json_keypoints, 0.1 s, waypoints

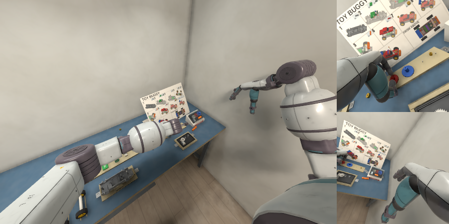R 522 -602 332, 0 0 -100, 100 0 0, 119, tips 21 -14 152, 30 130 154, 6 130 155. L 706 -197 14, 7 2 -100, -97 -24 -7, 7, tips 24 -38 133, 26 -78 135, 9 -54 93. Base. Camera 163 -28 709, 73 -25 -64, -33 -94 0
{"right": {"points": [522.2, -602.0, 452.2, 452.6, -602.0, 332.2, 591.6, -602.0, 332.2], "thumb": [21.3, -13.6, 151.9], "index": [30.0, 129.6, 153.6], "middle": [5.7, 130.2, 154.5]}, "left": {"points": [697.5, -199.2, 134.0, 692.9, -200.6, 13.3, 719.4, -194.0, 15.3], "thumb": [23.8, -38.1, 132.7], "index": [26.2, -77.7, 135.3], "middle": [8.6, -54.1, 92.7]}, "base": [0.0, 0.0, 0.000]}

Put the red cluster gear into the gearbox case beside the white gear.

{"right": {"points": [522.2, -602.2, 452.1, 452.6, -602.2, 332.2, 591.6, -602.2, 332.1]}, "left": {"points": [698.1, -198.5, 134.7, 696.5, -200.1, 14.3, 716.2, -195.2, 15.7], "thumb": [23.8, -43.2, 132.8], "index": [26.2, -72.7, 135.3], "middle": [8.6, -53.9, 92.7]}, "base": [0.1, 0.2, 0.000]}
